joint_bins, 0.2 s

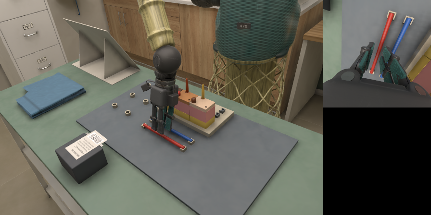R joints 131 14 24 106 -69 -35 -9, 772 -137 66, 23 -7 -97, -93 29 -24, 26. Torso joints 647. Base. Camera 1342 215 618, -70 -42 -58, -45 89 -10

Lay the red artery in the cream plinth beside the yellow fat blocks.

127 127 127 127 128 129 129 59 128 128 128 128
